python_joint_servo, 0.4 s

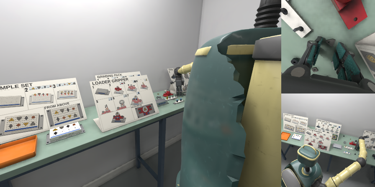R joints 105 9 54 56 120 77 -36, 956 -38 904, -3 -9 -100, 96 -27 -1, 39. Torso joints 603. Base. Camera -306 287 1276, 96 6 -28, 5 -100 -2
arm.servo_j([1.831, 0.156, 0.938, 0.982, 2.086, 1.340, -0.634])
arm.gripper.move(0.039)
torso.move(0.603)
base.move(0.000, 0.000, 0.000)

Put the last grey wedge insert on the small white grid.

arm.servo_j([1.825, 0.156, 0.937, 0.982, 2.084, 1.335, -0.634])
arm.gripper.move(0.018)
